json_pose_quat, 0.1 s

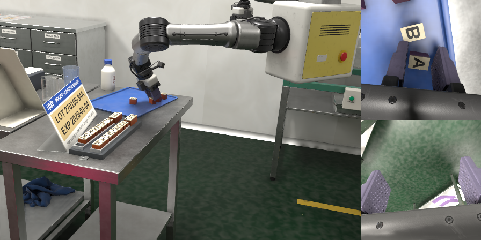R 561 -109 301, 0 0 -100, 0 -100 0, 94. L 458 429 43, 5 -44 -90, -99 -12 0, 34. Base. Camera -1077 1242 572, 80 -50 -35, -51 -86 5
{"right": {"position": [0.561, -0.109, 0.301], "rotation": [0.000, 1.000, 0.000, 0.000], "gripper": 0.094}, "left": {"position": [0.458, 0.429, 0.043], "rotation": [0.152, 0.728, -0.647, 0.168], "gripper": 0.034}, "base": [0.000, 0.000, 0.000]}

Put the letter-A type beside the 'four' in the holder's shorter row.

{"right": {"position": [0.561, -0.108, 0.301]}, "left": {"position": [0.458, 0.429, 0.041]}}
